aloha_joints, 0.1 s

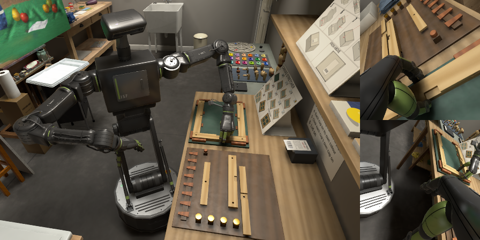R joints 82 44 -90 109 118 -72 -71, 346 -97 155, 0 1 -100, -62 78 0, 96, tips 15 -12 123, 21 106 124, 4 106 125, -13 107 122, -28 104 102. L joints 61 105 -104 114 124 -17 -57, 278 430 33, -2 -5 -100, -87 49 -1, 36, tips 15 -21 124, 24 -71 125, 6 -71 125, -10 -43 56, -22 -42 51. Torso joints 442. Base. Camera 1122 -114 926, -75 26 -61, 35 94 -3
[1.056, 1.829, -1.823, 1.986, 2.164, -0.297, -0.990, 0.37, 0.015, -0.021, 0.124, 0.024, -0.071, 0.125, 0.006, -0.071, 0.125, -0.010, -0.043, 0.056, -0.022, -0.042, 0.051, 1.435, 0.776, -1.564, 1.900, 2.057, -1.256, -1.236, 1.00, 0.015, -0.012, 0.123, 0.021, 0.106, 0.124, 0.004, 0.106, 0.125, -0.013, 0.107, 0.122, -0.028, 0.104, 0.102, 0.442, 0.000, 0.000, 0.000]

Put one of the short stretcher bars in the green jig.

[1.055, 1.829, -1.824, 1.988, 2.163, -0.297, -0.989, 0.42, 0.015, -0.017, 0.124, 0.024, -0.074, 0.125, 0.006, -0.074, 0.125, -0.010, -0.043, 0.056, -0.022, -0.042, 0.051, 1.435, 0.777, -1.564, 1.900, 2.057, -1.257, -1.236, 1.00, 0.015, -0.012, 0.123, 0.021, 0.106, 0.124, 0.004, 0.106, 0.125, -0.013, 0.107, 0.122, -0.028, 0.104, 0.102, 0.442, 0.000, 0.000, 0.000]
